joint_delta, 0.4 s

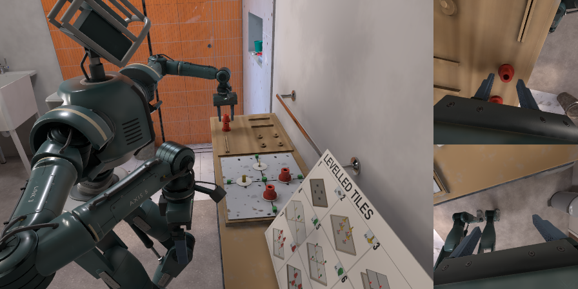R joints 65 75 -59 134 90 -99 48, 319 -286 129, -1 0 -100, 16 -99 0, 110. L joints 81 101 -90 102 90 -80 -77, 309 551 71, 1 0 -100, -98 -20 -1, 48. Torso joints 366. Base. Camera 494 -786 635, -16 87 -46, 99 15 -5

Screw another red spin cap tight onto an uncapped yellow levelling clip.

L472486469492488554507500 B500500500
